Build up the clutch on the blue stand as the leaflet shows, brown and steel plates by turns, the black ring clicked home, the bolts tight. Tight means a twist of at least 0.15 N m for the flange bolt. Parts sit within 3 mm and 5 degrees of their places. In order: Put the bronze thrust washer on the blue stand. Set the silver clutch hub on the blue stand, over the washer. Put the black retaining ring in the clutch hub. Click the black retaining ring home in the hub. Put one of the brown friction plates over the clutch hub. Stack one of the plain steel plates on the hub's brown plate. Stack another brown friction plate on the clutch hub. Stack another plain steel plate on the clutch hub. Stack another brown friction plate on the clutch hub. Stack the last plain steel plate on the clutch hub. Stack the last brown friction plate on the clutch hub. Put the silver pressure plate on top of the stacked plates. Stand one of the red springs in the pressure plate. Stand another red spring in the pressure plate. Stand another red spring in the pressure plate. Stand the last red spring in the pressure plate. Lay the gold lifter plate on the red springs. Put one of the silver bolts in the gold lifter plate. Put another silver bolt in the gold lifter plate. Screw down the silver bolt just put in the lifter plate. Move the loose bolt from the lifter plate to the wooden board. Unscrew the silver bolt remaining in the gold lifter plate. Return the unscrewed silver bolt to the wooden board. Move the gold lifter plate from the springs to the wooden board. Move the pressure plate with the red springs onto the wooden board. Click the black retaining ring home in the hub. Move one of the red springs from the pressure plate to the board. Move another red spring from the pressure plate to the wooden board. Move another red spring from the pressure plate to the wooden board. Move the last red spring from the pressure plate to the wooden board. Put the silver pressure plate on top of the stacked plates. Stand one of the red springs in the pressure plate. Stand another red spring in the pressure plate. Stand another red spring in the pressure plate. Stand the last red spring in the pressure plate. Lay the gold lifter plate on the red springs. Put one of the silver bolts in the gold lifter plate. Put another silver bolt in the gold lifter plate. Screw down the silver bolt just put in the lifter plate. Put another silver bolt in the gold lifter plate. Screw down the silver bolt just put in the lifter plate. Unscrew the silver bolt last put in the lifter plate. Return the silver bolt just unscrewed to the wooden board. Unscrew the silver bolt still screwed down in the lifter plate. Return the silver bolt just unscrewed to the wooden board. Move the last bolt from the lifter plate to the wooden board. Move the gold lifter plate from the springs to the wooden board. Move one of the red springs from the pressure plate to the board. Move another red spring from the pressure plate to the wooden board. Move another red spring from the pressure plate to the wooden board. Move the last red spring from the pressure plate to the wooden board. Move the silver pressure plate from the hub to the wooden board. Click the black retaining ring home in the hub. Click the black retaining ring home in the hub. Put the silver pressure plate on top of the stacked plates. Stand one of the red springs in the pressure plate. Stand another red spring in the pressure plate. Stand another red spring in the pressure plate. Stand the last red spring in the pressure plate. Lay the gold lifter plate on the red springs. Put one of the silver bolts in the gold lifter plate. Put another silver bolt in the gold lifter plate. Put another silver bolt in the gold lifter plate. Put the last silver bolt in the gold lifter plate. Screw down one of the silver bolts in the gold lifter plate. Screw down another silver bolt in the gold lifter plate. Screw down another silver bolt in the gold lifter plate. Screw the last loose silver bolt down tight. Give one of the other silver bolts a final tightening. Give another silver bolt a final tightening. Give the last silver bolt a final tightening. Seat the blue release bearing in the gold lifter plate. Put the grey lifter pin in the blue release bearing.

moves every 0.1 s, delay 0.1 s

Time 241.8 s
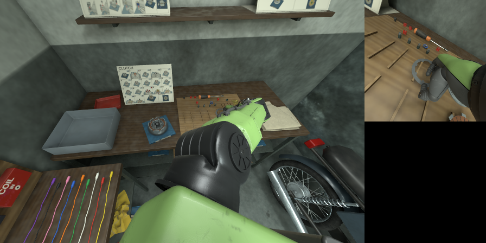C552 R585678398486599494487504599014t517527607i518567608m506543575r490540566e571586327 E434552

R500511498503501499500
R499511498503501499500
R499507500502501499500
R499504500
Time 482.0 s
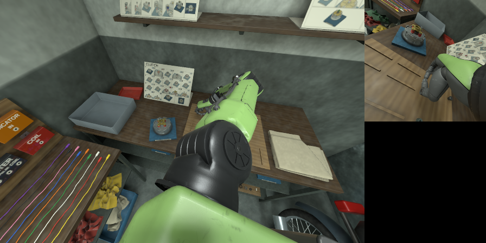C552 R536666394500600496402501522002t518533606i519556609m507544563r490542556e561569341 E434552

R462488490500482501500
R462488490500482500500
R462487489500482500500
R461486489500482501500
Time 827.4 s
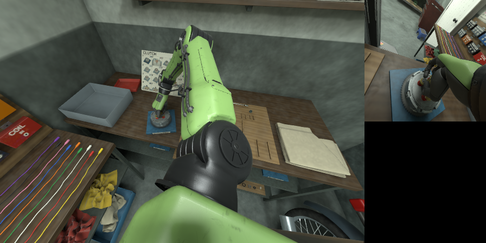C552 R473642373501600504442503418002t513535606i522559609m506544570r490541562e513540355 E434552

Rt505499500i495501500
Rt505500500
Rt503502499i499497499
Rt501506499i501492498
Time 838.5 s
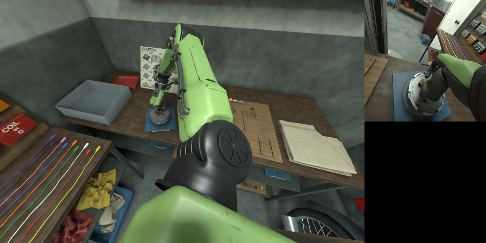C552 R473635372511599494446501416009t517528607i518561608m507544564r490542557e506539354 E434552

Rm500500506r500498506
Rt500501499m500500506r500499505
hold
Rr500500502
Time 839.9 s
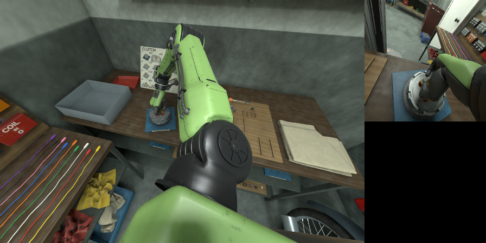C552 R473636372511599496445503417010t517529606i518565608m507544574r490540566e507539354 E434552

hold
Rt500505500i500495500
hold
Ri501495500
Rt501498500i501494500
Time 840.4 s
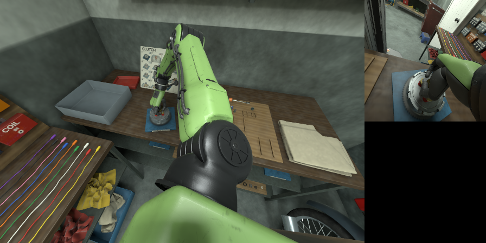C552 R473636372511599496445503417005t517533607i518561608m507544574r490540566e507539354 E434552

Rt500497500i501494500
Ri500494500
Ri501494499
Rt500502499i500498498
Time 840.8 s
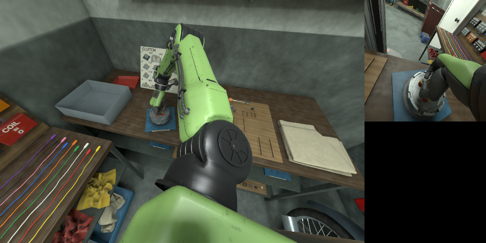C552 R473636372511599496445503417004t517530607i519555609m507544574r490540566e507539355 E434552

Rt501505498i501497497m500500498r500501498
Rm500500497r500500497
Rt500504499i501495498
R500500499t500503498i501494497m500500497r500500497
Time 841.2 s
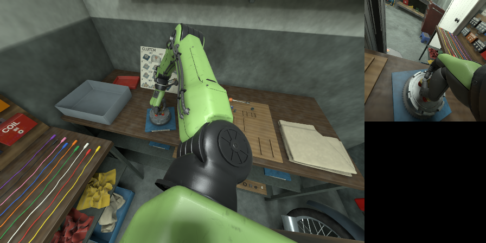C552 R472636372511599496445503417002t518533606i519556608m507544571r490540563e507539354 E434552

Rt500504498m500500497r500500497
Rm500500497
Rm500500497r500501497
hold
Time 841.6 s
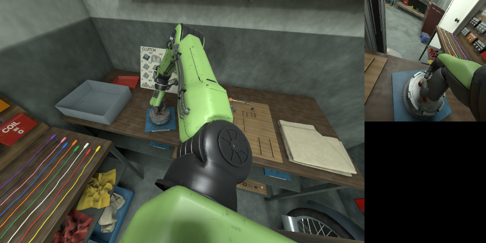C552 R473636372511599496445503417001t518533607i519556609m507544568r490540560e507539355 E434552

R500499500i501493496m500500497r500501497
R500498500
R500498499m500500497r500501498e500497500
R500498499
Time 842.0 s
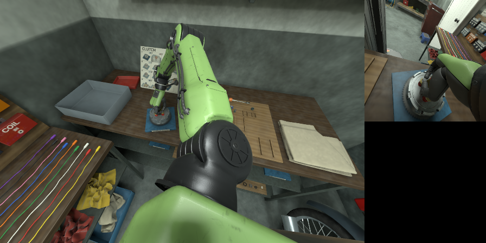C552 R473636372511599495445502417001t518533607i518556609m507544565r490542557e507539354 E434552

R500498499
hold
hold
R500498499500497502500
R501498499501494504500
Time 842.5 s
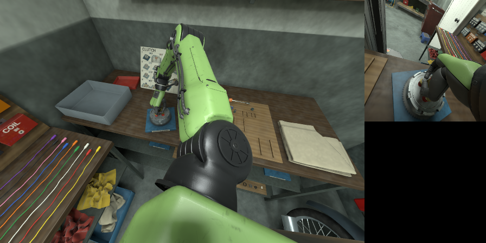C552 R473637372511599496445503417001t518533607i518555609m507544563r490542556e507539354 E434552

R501498499501493504500
R500498499501493502500t499501498i501495496m500501500
R500499499500492502500m500501501r500500501
R500499499500492503500i501495496m500500502r500500502
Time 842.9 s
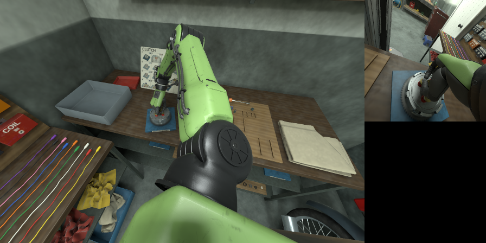C552 R473637372507600497453501412000t518534606i518555609m507544563r490542556e506539354 E434552

R501499499501493504500t500501500i501493496
R501500500501494504500t500503499i501494497
R501500500500494504500
R501501500500493504500t500504498i501493496m500501499r500500498
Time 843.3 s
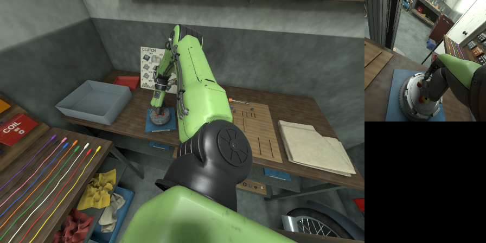C552 R473636372502600498463499407000t517534606i519554608m507544565r490542558e506539355 E434552

R501501499500493504500
R501501499501494504500
hold
hold
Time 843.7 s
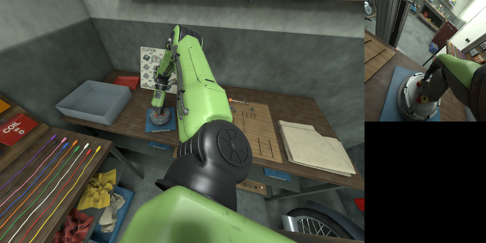C552 R472636372496600499472498404000t517534606i519554608m507545564r490542556e506539355 E434552

hold
Rt500502499i501497498
Rt499500500i500499500
Rt500498500i500501500
Rt500496501i500503500
Rt500495501i499504500
Rt500493501i499510500m500499503r500499502
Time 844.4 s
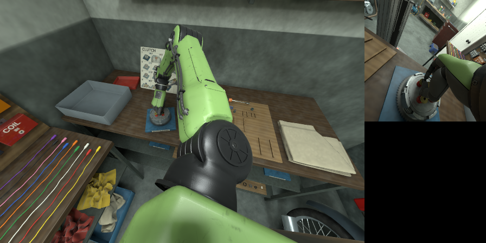C552 R473637372495600499473498404004t517532607i519556608m507545564r490542556e506539355 E434552

Rt500497500i499508500m500499505r500499505
Rt500500499m500499507r500499505
Rm499500506r500499506
R500500500m499500505r500499505
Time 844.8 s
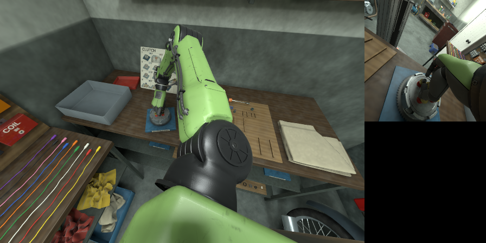C552 R473637372495600499473498404011t517528606i518565608m507544570r490541561e506539355 E434552

Rt500501500
R500500500500499500500r500500502
Rm500500501r500500501
hold
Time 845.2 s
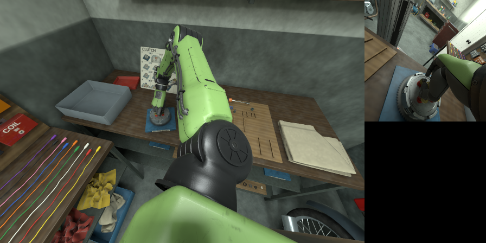C552 R473637372495600499473498404010t517529606i518565608m506544573r490540565e506540354 E434552

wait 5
R499498500
R499496500e500496500
R500495499e500494500
R500496499
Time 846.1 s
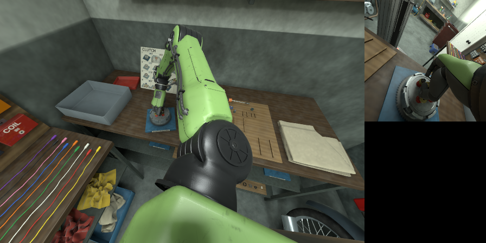C552 R472636372495600499473498404010t517529606i518565608m506544574r490540566e505540354 E434552

hold
R500500500
hold
hold
R500500500500506497500i500499499
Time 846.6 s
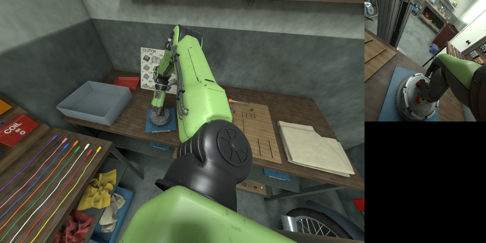C552 R472636372495600499473498404010t517529606i518565608m506544574r490540566e505539354 E434552

R500500500500513494500
R500501500500515495500i500499500
R500501501500514496500
R500500501499514497500
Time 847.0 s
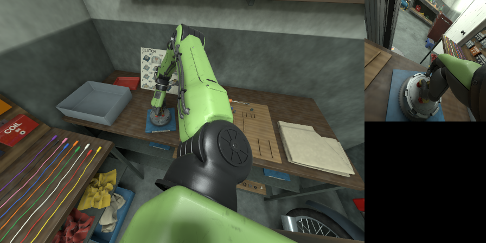C552 R473637372502600499457499410010t517529606i518565608m506544574r490540566e507539355 E434552

R500500500499514498500
R500500500499514498500
R500501501499514498500
R500501500498514498500
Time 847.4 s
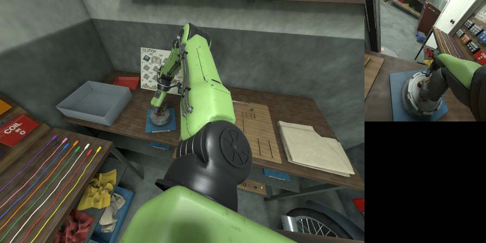C552 R473637372505600496439500421010t517529606i518564608m506544574r490540566e512539355 E434552

R500501500498515499500
R500501501498515499500
R500501501498514499500
R500501501497514499500
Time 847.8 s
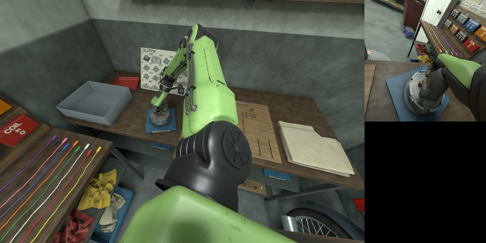C552 R473638373506599491423499436010t517529606i518564608m506544574r490540566e517540355 E434552

R500502500497514499500
R500502500497514499500
R500501500497513499500
R500501500498508499500
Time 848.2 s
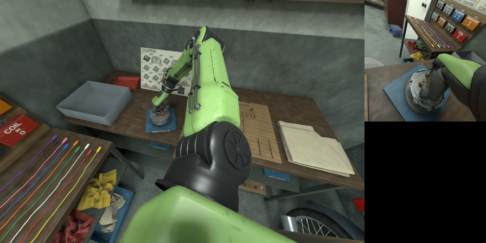C552 R473639373505599486411498454010t517529606i518564608m506544574r490540566e522541355 E434552

hold
hold
hold
R501501501
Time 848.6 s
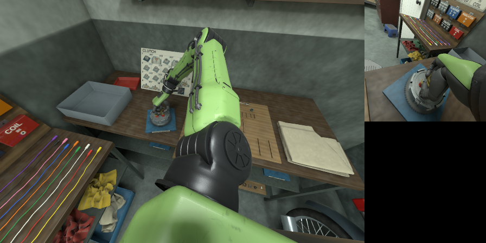C552 R473639373505599484409498458010t517529606i518564608m506544574r490540566e524542355 E434552

Rt500504500i500495500
Rt500505500
Ri500494500
R500500500i501494499
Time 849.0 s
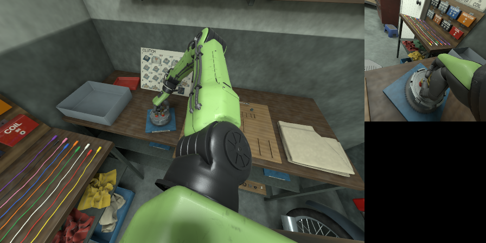C552 R473639373505599484409498458004t517533606i518561608m506544574r490540566e524542355 E434552

Rt500497500i501494500
Ri501494500
Rt500500499i500499499
Rt501504498i501497497m500500498r500500498
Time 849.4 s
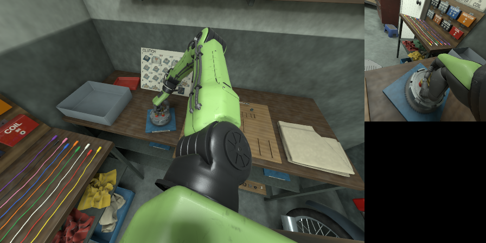C552 R473639373505599484409498458004t517531606i519556609m506544574r490540566e524542355 E434552

Rm500500497r500500497
Rt500504499i500496498m500500497
Rm500500497r500500497
Rt500501499i500497499m500500497r500500497
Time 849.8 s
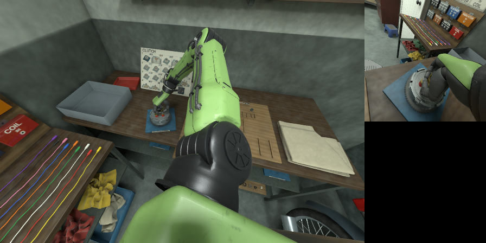C552 R473639373505599484409498458001t518534606i519557608m506544571r490540563e524542355 E434552

Rt500502499m500500497
Rt500501499m500500497r500501498
Rt500502499i501496499m500500497r500501498
Ri501496498m500501498
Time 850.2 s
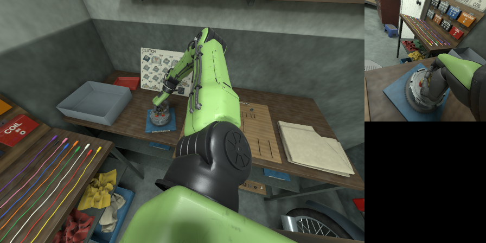C552 R473639373505599484409498458001t517534606i519557608m506544567r490541560e524542355 E434552

R500500500501498500500r500501499
R500500499502495500500
R500500499502494500500
R500500499502494500500t500501499i500497499
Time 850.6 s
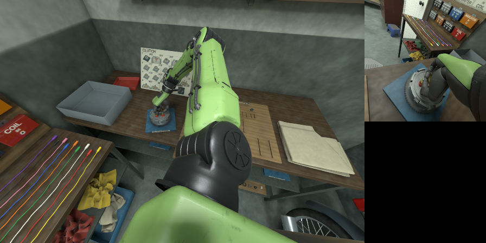C552 R473639373506599486411498454002t518534606i519556608m506545566r490542558e523542355 E434552

R500500499502494500500m500499501
R500500499502494499500r500500501
R500500499501494499500
R500500499501494500500m500500501
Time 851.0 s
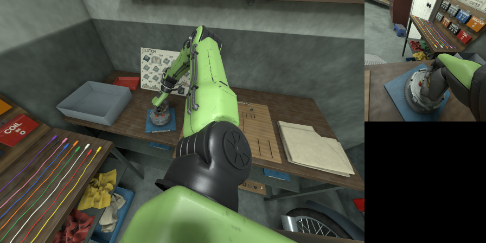C552 R473639373507599489416500446001t518534606i519556608m506544566r490542559e520541355 E434552

R500499499501494500500r500499501
R500499499501494500500
R500499499501494500500
R500499499501494500500
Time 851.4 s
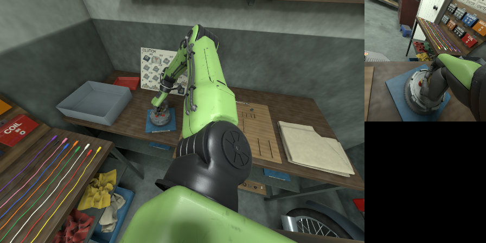C552 R473639373508599491421501438001t518534606i518557608m506544567r490541560e518540355 E434552

R500499499501494499500
R500499499501494499500t500502499r500501499
R500499499501494500500t500502498i501496497m500500499
R500498499501494500500r500501498
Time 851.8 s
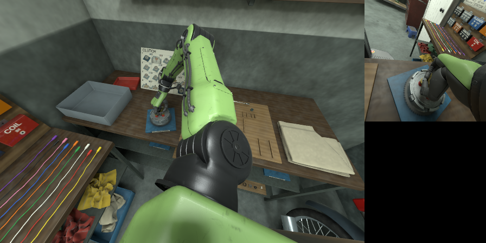C552 R473638373510599493427503432001t518534606i518557609m506544567r490542560e515540355 E434552

Rt500503499i501495498
Ri501494497
hold
Rr500500501
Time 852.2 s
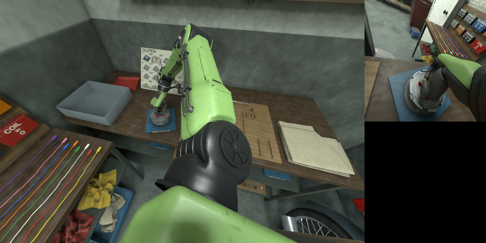C552 R473638373510599494430503429000t517535606i518556609m506544566r490542558e513539355 E434552

Rt500502499
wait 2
Rt500501500i501497498
Rt501500500i500499500
Rt500498500i500502500
Rt500497500i500503500
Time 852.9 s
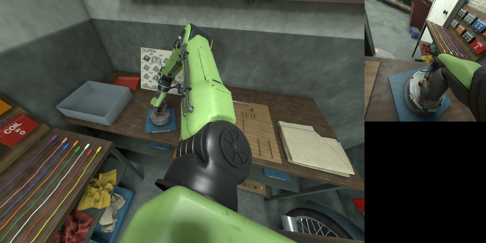C552 R473638373510599494430503429000t517535606i518557610m506544566r490542559e513539355 E434552

Rt500495500i500504499
Ri499506499m500500502r500499502
Rt500499501m500500505r500499504
Rm500500506r500499505
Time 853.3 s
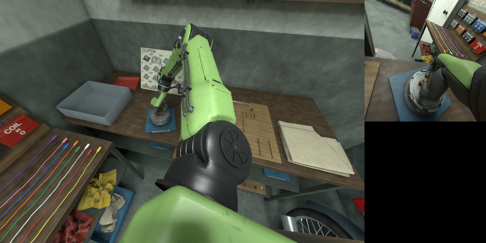C552 R473638373510599494430503429008t517530606i518562609m506544567r490542560e513539355 E434552

Ri500500499m500500505r500499504
Rm500500502r500499503
Rm500500502
hold
Rr500500501
hold
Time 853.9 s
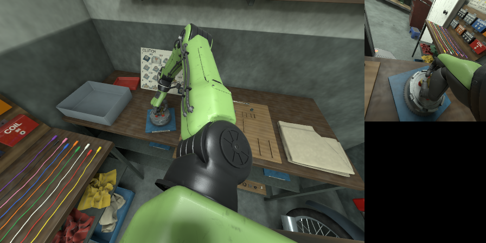C552 R473638373510599494430503429008t517531607i518564608m506543574r490540566e513539355 E434552

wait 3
R500499500500499500500t500503499i500497499r500500499
R500498500t500500499i500500501r500500499
R500498499t500502499i500498499
Rt500500501i500500501m500500501r500500501
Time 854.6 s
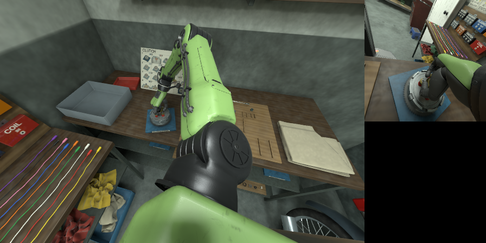C552 R473638373510599494431503428006t517532606i518563608m506543574r490540565e513539355 E434552

Rt500500501r500500501
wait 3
Ri500500499
hold
R500500500499499500500
hold
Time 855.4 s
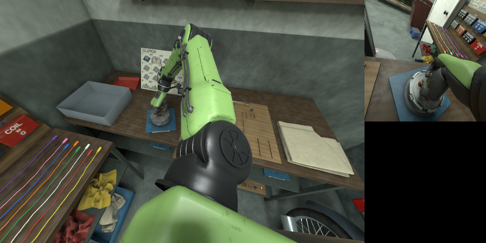C552 R473638373510599494431503428006t517532607i518562608m506543574r490540566e513539355 E434552

R500499500500500500500
hold
hold
Rt500505500i500495500
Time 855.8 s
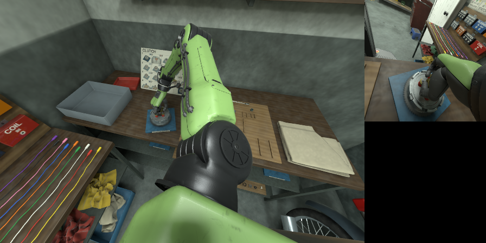C552 R473638373510599494431502428006t517532607i518563608m506543574r490540566e513539355 E434552

hold
hold
Rt500499500i501495500
Rt500497499i501495500
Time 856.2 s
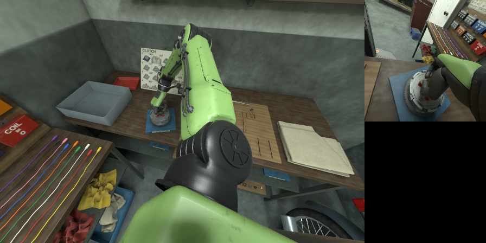C552 R473638373510599494431502428000t517536607i518558608m506543574r490540566e513539355 E434552

hold
Rt500500499i500499499m500500499r500500499
Rt500504498i500497497m500500497r500500497
Rt501506498i501496497
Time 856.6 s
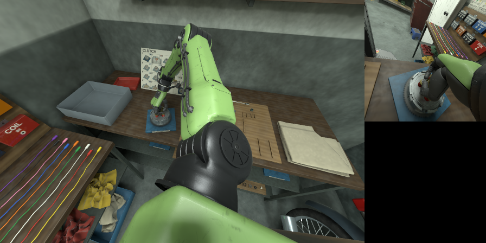C552 R473638373510599494431502428001t517533606i519555608m506543574r490540566e513539355 E434552

Ri501496497m500500497r500500497
Rt501505498i501494497m500500497r500500497
Rm500500497
Rm500500497r500500497
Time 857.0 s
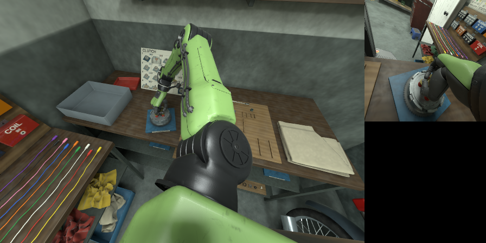C552 R473638373510599494431502428000t518535606i519556608m506543570r490540562e513539355 E434552

Rm500500497r500500497
hold
Rm500500497r500501497
hold
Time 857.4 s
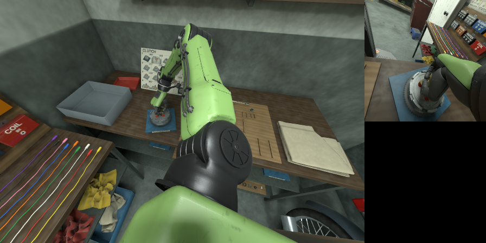C552 R473638373510599494431502428000t517535606i519556608m507543567r490540559e513539355 E434552

hold
Rm500501498r500501499
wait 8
Rt501506498i501495498m500500501r500500501
Rt500501499i500502499m500500502
Rt500498500i500505500m500500503r500499502
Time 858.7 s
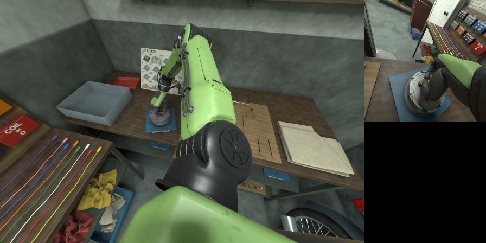C552 R473638373510599494431502428000t517535606i519556608m507544564r490542556e512539355 E434552

Rr500499502
Rt501497500m500500502r500499503
Rm500500502
Rr500500502
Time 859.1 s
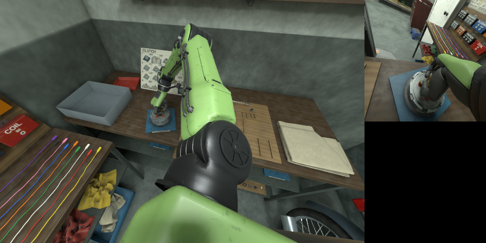C552 R473638373510599494431502428005t518533606i519561608m507544567r490541559e513539355 E434552

Rt501501500i500498500m500500502
Rt500504499i500494499r500500501
Rt500508498i501490497r500500501
Rt499508498i502490497m500500501
Ri501493497
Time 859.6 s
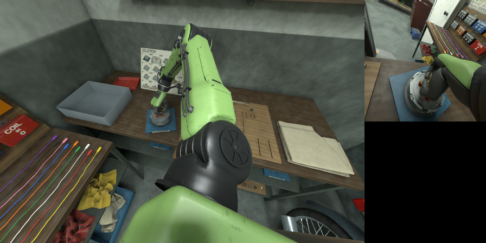C552 R473638373510599494431502428000t518535605i519556608m507544569r490541561e513539355 E434552

Rt499503499
Rt499501500r500500501
Rt498501500i501496498
Ri502495498
Rt498502499m500500501
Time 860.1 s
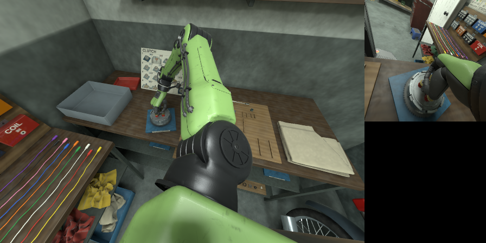C552 R473638372510599494431502428000t517541604i519553607m507544569r490541562e513539355 E434552

hold
Ri501495497
Rt498495502i502501500
Rt497493502i503504500
